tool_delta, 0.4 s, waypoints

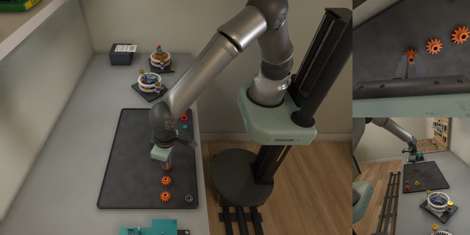R -31 628 411, 0 100 0, -34 0 -94, 13. Base. Camera 662, 0 71 71, 100 -1 0

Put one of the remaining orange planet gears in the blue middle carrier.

R477465457500500501494 B500500500
